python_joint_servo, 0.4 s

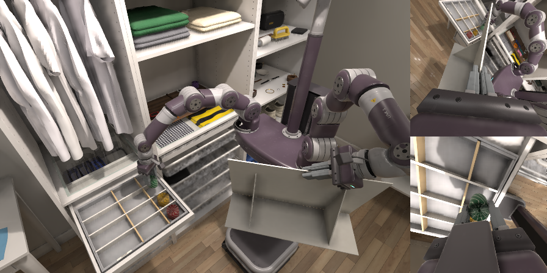R joints 13 52 15 62 0 49 47, 572 -305 96, 3 -1 -100, -86 -51 -2, 45. L joints 50 -7 26 83 -139 -105 -89, 329 286 461, 23 -72 -65, -70 -59 41, 7. Torso joints 803. Base. Camera 813 470 959, -46 -62 -63, -78 62 -4
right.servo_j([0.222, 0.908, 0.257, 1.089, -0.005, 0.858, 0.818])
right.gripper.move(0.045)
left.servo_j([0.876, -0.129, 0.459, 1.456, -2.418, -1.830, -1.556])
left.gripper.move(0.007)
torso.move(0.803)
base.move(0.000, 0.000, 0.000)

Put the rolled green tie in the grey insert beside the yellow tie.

right.servo_j([0.216, 1.009, 0.253, 1.024, -0.006, 0.860, 0.825])
right.gripper.move(0.042)
left.servo_j([0.878, -0.128, 0.458, 1.456, -2.417, -1.835, -1.555])
left.gripper.move(0.000)
